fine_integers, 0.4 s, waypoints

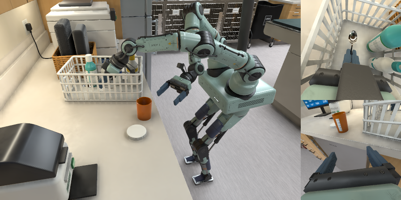R 372 214 1, 79 51 -33, 54 -84 1, 94. L 670 133 55, 64 -7 -77, -13 -99 -2, 6. Camera 602 943 489, -17 -82 -55, -98 20 1
37203,21434,131,-22319,-6728,-15927,9372,66958,13321,5543,29241,-2014,10601,571

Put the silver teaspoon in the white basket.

37218,21443,120,-22318,-6729,-15929,9372,66871,13334,3085,29057,-1905,10511,0
